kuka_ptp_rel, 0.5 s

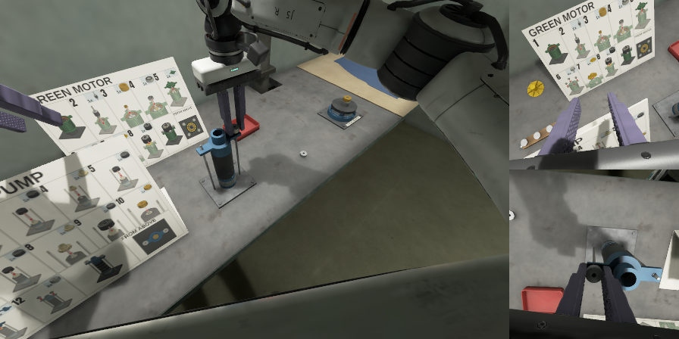R joints 97 8 -86 66 -85 98 -147, 527 -22 217, -1 0 -100, -44 90 0, 24. L joints 97 70 -63 127 -100 100 62, 455 314 333, 57 9 -82, 15 -99 0, 43. Torso joints 387. Base. Camera 143 -12 528, 60 -10 -79, -16 -99 0

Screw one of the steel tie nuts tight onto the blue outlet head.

R: PTP_REL {A1 0.32, A2 0.08, A3 -0.69, A4 -0.12, A5 0.58, A6 -0.48, A7 38.34}
R: GRIP(0.3)
L: PTP_REL {A1 0.01, A2 -0.06, A3 0.00, A4 -0.03, A5 -0.01, A6 0.03, A7 0.01}
